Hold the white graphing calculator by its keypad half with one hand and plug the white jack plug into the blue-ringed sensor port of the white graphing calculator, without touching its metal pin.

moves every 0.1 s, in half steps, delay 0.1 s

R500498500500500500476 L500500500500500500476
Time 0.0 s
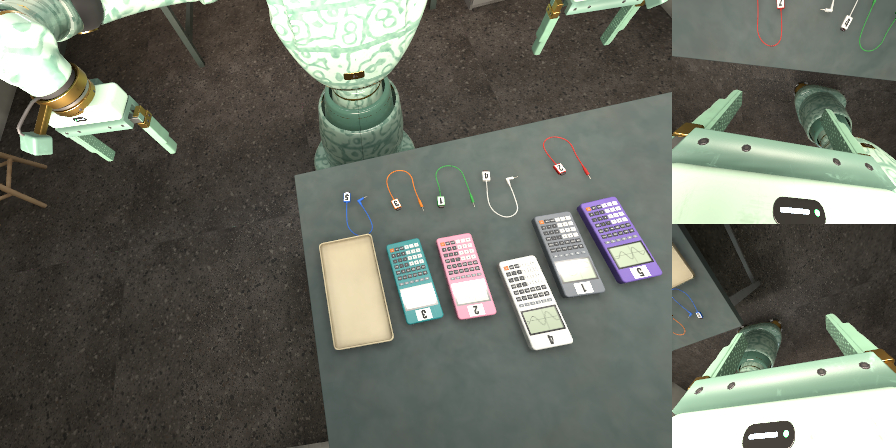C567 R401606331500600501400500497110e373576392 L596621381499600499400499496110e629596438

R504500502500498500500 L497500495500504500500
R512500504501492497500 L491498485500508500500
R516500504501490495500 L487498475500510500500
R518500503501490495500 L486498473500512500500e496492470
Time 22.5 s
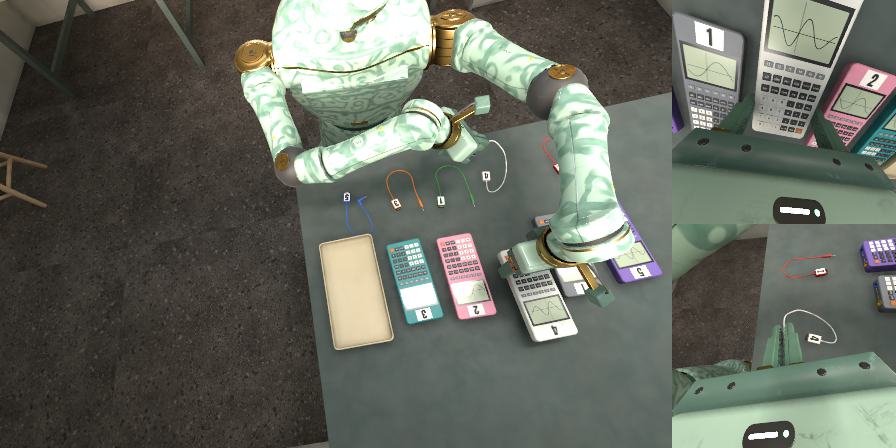C567 R562655356573563525537493407004e456651346 L572664286497600498402497480076e587623357

R466458483491474473500 L489460537488494531500
R483478491466466471500 L489466539491492531500
R495492499442458470500 L487468540490492530500
R499498503424452466500 L489468544488494531500
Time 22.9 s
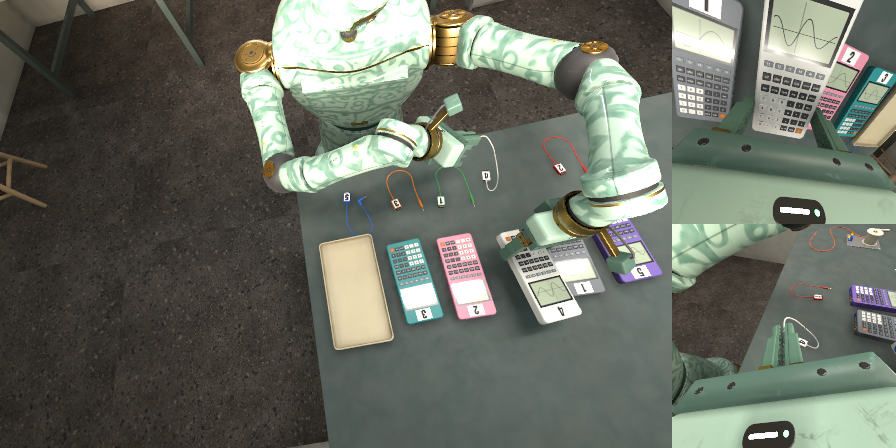C567 R555646351579550535552474419004e449653344 L570656293477597490406475477076e601623367

R499498503415448463500 L488468547489494532500
R500498500412446462500 L487468545491494531500
R500498500411444460500 L489468544491494531500
R499498503411444460500 L489468544491494531500
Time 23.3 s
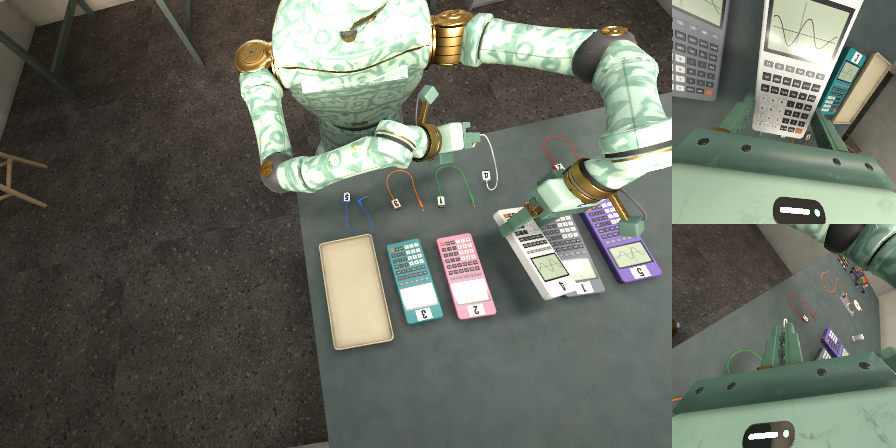C567 R555646351579550535560425473004e448652344 L568650303457588481415453475076e612626378

R499498503411444460500 L489468544491494531500
R499498503409444461500 L489466544491494531500
R499498503409446461500 L489466544491496531500
R499498503411446460500 L490468546492496530500
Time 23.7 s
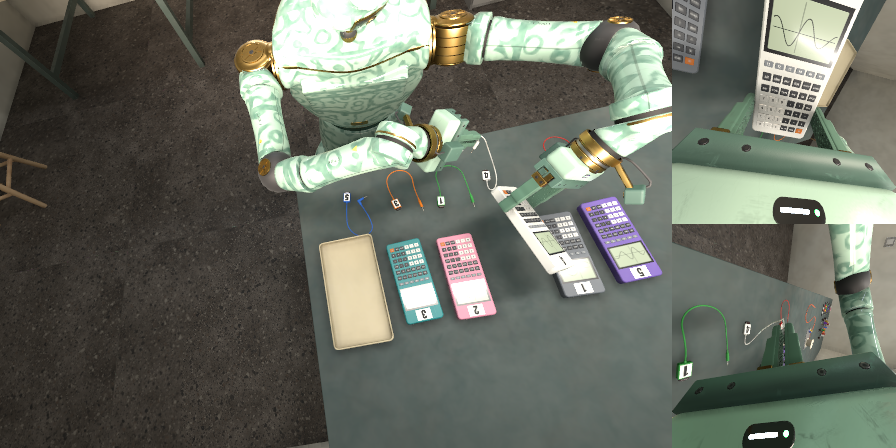C567 R555646351579550535531418548004e447650343 L566643312440575473429434475076e621631389

R498500501412444462500 L491468543492496530500
R500500500418448465500 L491470536492496533500
R502498499427454467500 L494476525492496530500
R507498484445466475500 L497486514495498519500
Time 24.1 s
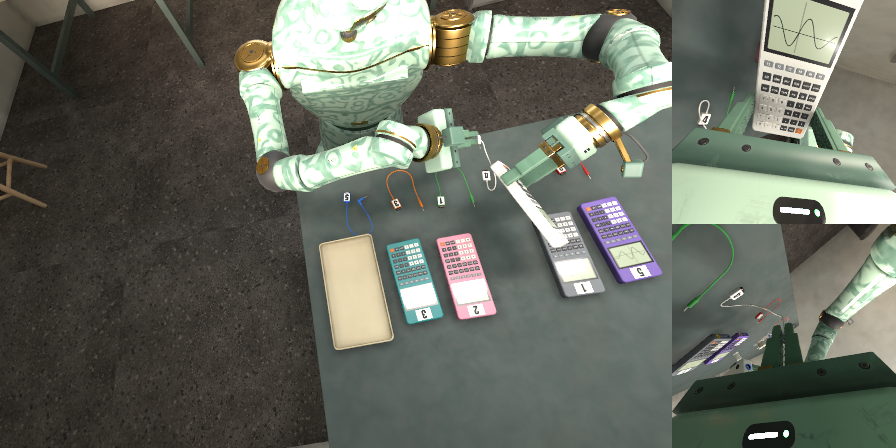C567 R555646351579550535483462591004e447649343 L564637320426559467446419478076e626636400

R512498469462476483500 L499494505
R514498468475484489500
R513498478481490492500
R505498490
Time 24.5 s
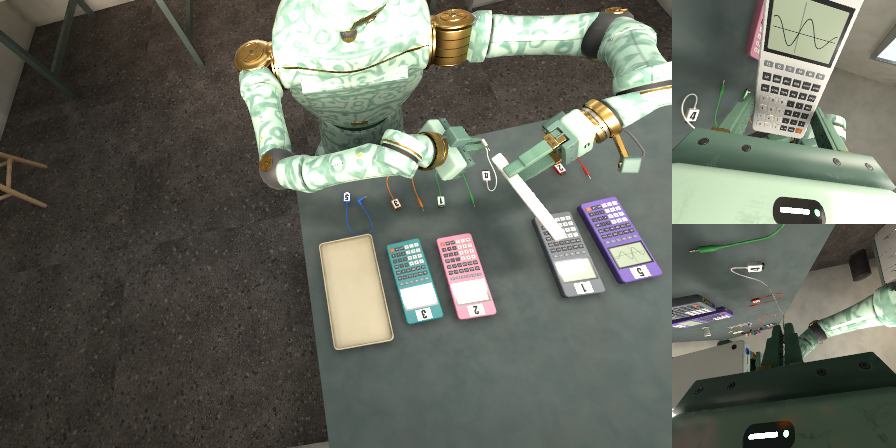C567 R557646346579550536461495592004e450648344 L564636322421551466453414479076e627637403

hold
R498498501499500498500
hold
hold
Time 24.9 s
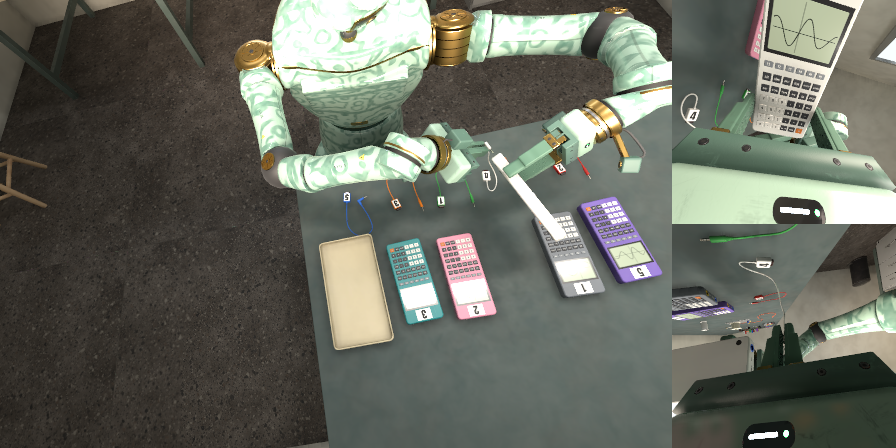C567 R558646345579550535459500591004e450647344 L564636322422552466453414479076e627637403

R500498500
R501498497
R504498495
R503498493
